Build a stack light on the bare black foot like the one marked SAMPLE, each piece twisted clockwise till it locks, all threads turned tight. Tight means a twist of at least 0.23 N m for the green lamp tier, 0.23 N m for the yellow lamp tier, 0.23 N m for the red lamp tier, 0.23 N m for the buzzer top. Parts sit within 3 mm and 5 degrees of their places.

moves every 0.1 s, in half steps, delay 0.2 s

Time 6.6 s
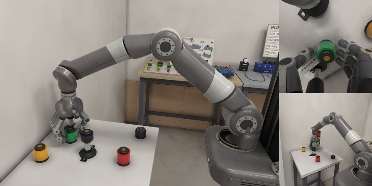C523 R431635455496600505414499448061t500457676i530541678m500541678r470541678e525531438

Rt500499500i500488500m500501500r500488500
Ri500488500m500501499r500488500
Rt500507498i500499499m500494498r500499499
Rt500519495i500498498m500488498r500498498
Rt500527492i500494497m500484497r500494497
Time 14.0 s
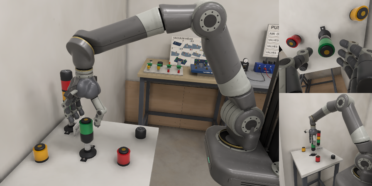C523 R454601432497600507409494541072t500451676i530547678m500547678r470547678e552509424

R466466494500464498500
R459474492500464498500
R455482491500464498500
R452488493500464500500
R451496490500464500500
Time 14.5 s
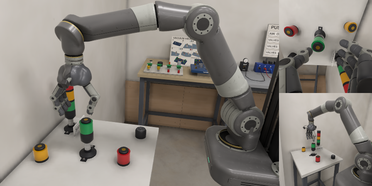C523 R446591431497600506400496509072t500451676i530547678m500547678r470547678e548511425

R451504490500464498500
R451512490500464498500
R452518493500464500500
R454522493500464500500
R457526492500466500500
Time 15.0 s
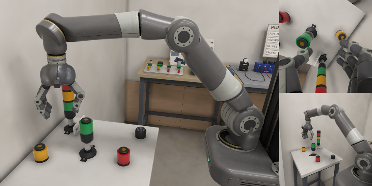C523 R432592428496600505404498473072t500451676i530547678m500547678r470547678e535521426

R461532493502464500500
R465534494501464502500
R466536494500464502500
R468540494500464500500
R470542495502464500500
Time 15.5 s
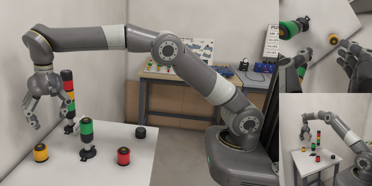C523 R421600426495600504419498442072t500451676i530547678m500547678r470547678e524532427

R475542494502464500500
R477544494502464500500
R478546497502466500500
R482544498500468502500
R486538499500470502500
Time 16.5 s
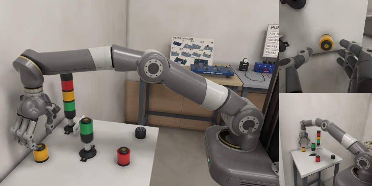C523 R411619424494600503460500408072t500451676i530547678m500547678r470547678e514548428

R500526500
R500538500
R500546500
R500546500
R500542502
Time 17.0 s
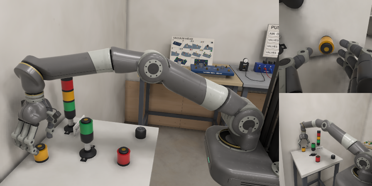C523 R411625424494600503460500409072t500451676i530547678m500547678r470547678e513549428

R500532502501500502500
R502522500
R500508498
R500502500
hold
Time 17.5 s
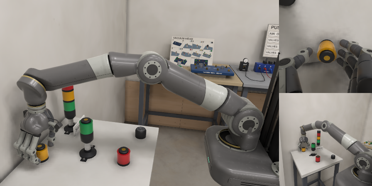C523 R411635424493600503459500409072t500451676i530547678m500547678r470547678e513550429

hold
Rt500504500i500496500m500496500r500496500
Rt500512500i500488500m500488500r500488500
Ri500488500m500488500r500488500
Rt500512500i500488500m500488500r500488500
Rt500512500i500488500m500487500r500488500
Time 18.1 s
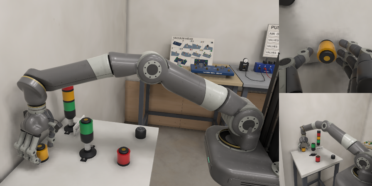C523 R411635424493600503459500409065t500455676i530543678m500543678r470543678e513550429

Rt500504500i500488500m500496500r500488500
Rt500498500i500488500m500500499r500488500
Rt500502499i500493500m500496498r500493500
Rt500512497i500499499m500491498r500499499
Rt500522494i500496497m500487497r500497497
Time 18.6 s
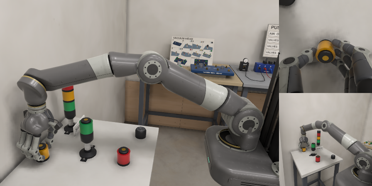C523 R411634424493600503459500409049t500463676i530524678m500535679r470524678e513550429

Rt500528491i500493496m500482496r500493496
Ri500493497m500479495
Ri500492498m500476494r500493498
hold
hold
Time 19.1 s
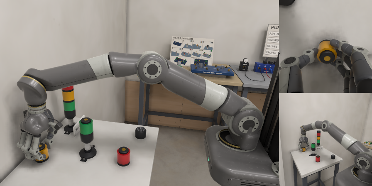C523 R411635424493600503460500409045t500469675i530520676m500537679r470520676e513550429

R500482500
R502460500
R506436501
R514420503498500500500
R521410505
R533408510498500500500
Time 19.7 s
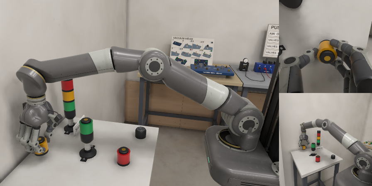C523 R412624424493600503460500409045t500468675i530520677m500537679r470520676e514547429

R545414511
R555418511
R565426513498500500500
R572436517
R580448519
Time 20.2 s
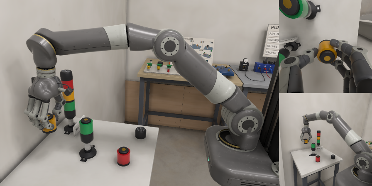C523 R423600427492600501460498408045t500468675i530520677m500537679r470519676e525531431

R586458520499500498500
R588472519
R584486520
R567498514499500498500
R545502511
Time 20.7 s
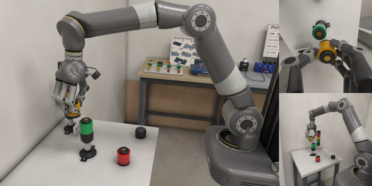C523 R446589432492600500460497408045t500468675i530520677m500537679r470519676e548511434

R523502506
hold
hold
hold
R500510500
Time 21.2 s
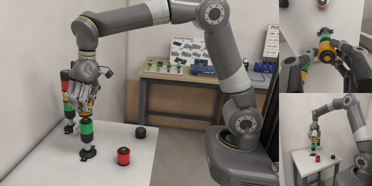C523 R454589434492600500460497409045t500468675i530520677m500537679r470519676e558506434

R500522500498500500500
R500526500
R500522500
R500518498
R500514500
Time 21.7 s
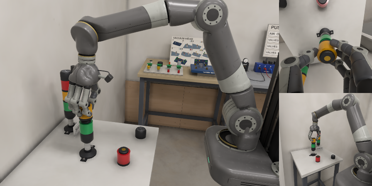C523 R454593434493600499460496409045t500468675i530520677m500537679r470519676e556506434

R500510502
R502508500
R500504500
R500504500
hold
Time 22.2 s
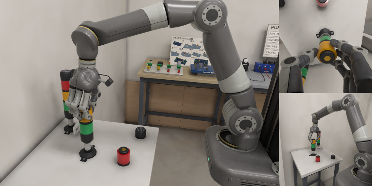C523 R454596434493600499460496409045t500469675i530520677m500537679r470519676e556507434

hold
R500504500500512500500
R500504500500526500500
R502504499500542500500i500492497m500475494
R502504499500558500500
R500504498500574500500
R500506498500582500500
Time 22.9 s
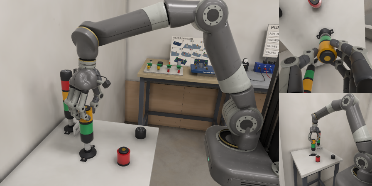C523 R455596434492600501438496421045t500469675i530520677m500537679r470519676e556506433

R501506496500586500500
R501504496500586500500
R499504498500582500500
R499506498500576500500
R499504498500566500500
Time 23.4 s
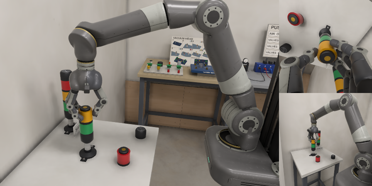C523 R455597433495600506401496488045t500469675i530520677m500537679r470519676e555507429

R499504498500554500500
R498504500500540500500
R498504500500530500500
R500504500500520500500
R500504500500514500500
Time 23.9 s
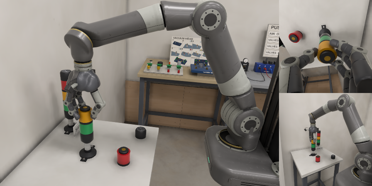C523 R455597433499600507408496538045t500469675i530519676m500537679r470519676e553508426

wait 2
Rt500517495i500494498m500481495r500496499
Rt500506499i500498499m500493499r500499500
R500502500t500499500i500501500m500501500r500501500
Rt500498500i500502500m500502500r500502500
Rt500497500i500503500m500503500r500503500
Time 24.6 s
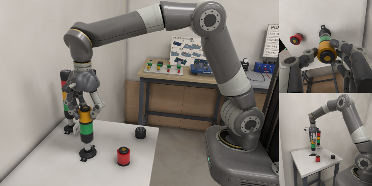C523 R455597433499600508410496544046t500468675i530519676m500538679r470520676e552508425

Rt500496500i500505500m500504500r500505500
Rt500487500i500522501m500510499r500521501
Rt500485500i500525501m500511499r500527501
R500498500t500489500i500522501m500506499r500520501
R500496500i500510501m500499500r500509501
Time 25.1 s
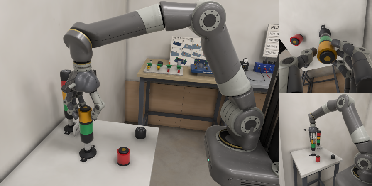C523 R455597433499600508411496546058t500462675i530528677m500544679r470528677e552509425

R500484500m500497500
R500466500
R504454499500496500500i500499500
R511452498498492500500
R533452491498484500500
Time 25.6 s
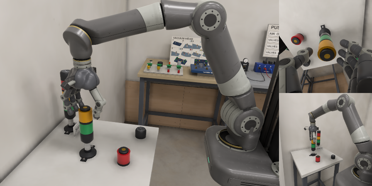C523 R455593433499600508411496546073t500452675i530548678m500548678r470547678e553508425

R558454483498476500500
R580464476498470500500
R588482476497468497500
R586508475497468497500
R582534476497468497500
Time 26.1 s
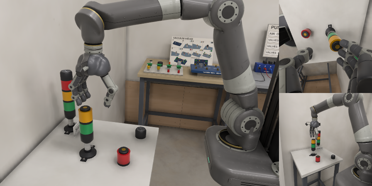C523 R467581429497600506404496529073t500451675i530547678m500547678r470547678e567502426

R571558480497468497500
R555576484499470498500
R538588488499470496500
R527590492497468495500
R517590496497470497500
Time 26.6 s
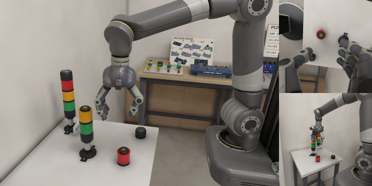C523 R487592424497600502400497498073t500451675i530547678m500547678r470547678e584497427

R511586498498472500500
R504568499498478500500
R502548500498484500500
R502524500
R500506500500498500500
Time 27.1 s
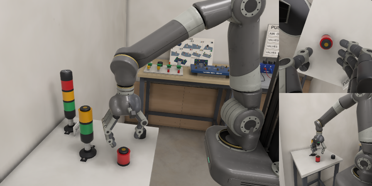C523 R492616422500600500404500471073t500451675i530547678m500547678r470547678e578498427

hold
hold
R500510500
R500524500
R500538500
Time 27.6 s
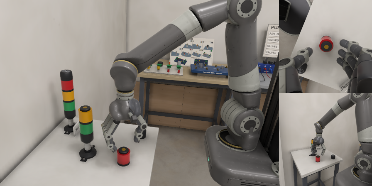C523 R492619422500600500405500468073t500451675i530547678m500547678r470547678e576499427

R500546500
R500546500
R500542500500500502500
R502532500
R502522500
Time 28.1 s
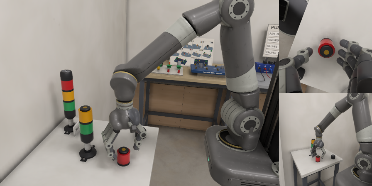C523 R492629422501600500405501468073t500451675i530547678m500547678r470547678e570501426

hold
hold
R500500500
hold
Rt500504501i500496500m500496500r500496500
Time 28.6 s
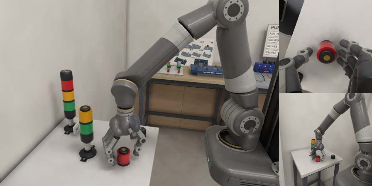C523 R492635422500600500405500468073t500451675i530547678m500547678r470547678e567502426

Rt500512501i500488500m500488500r500488500
Ri500488500m500488500r500488500
Rt500512500i500488500m500488500r500488500
Rt500513500i500488500m500487500r500488500
Rt500505500i500488500m500496500r500488500
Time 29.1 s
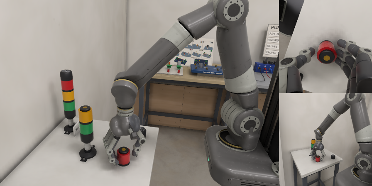C523 R492635422500600500405500468056t500460676i530538678m500538678r470538678e567502426

Rt500499499i500487500m500500499r500488500
Rt500504499i500500499m500496499r500500499
Rt500514496i500499498m500491497r500499498
Rt500523493i500495497m500486497r500495497
Rt500529490i500490497m500481496r500490497
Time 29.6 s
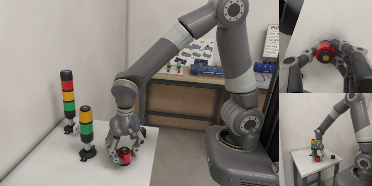C523 R492635422500600500405500468049t500463676i530522678m500536679r470523678e567502426

Rt500525491m500477494r500491497
Rm500475494
Rt500523492r500492498
hold
R500496500
R500480500500496500500
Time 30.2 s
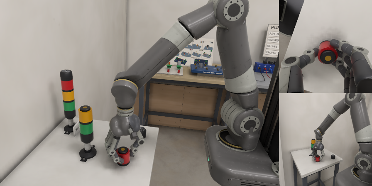C523 R492635422500600500405500468045t500470675i530520676m500538679r470521676e567502426

R498458501500492500500
R495430503500484500500
R489408504500474502500
R484398506500470502500
R478396507500468500500
